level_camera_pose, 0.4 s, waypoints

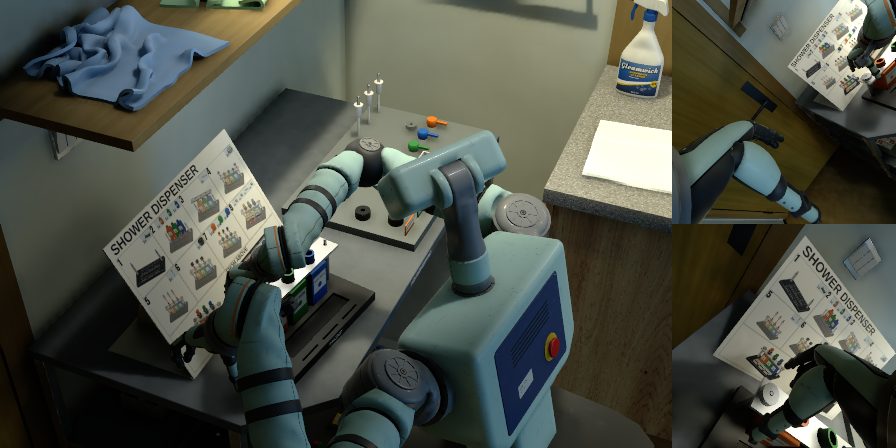R -186 1189 1297, 0 100 0, -75 0 66, 55, tips 13 -6 104, 14 86 105, 5 37 69. L -198 1015 968, 0 100 0, 84 0 -55, 81, tips 13 10 103, 18 -89 104, 3 -90 105. Base. Camera 1329, -1 61 79, 100 2 0
R453797574500600500425500566055t500500500i500500500m500500500 L450754492500600500584500445081t500500500i500500500m500500500 B500500500

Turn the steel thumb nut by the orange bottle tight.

R453797574500600501424500565051t500505500i499498500m501500494
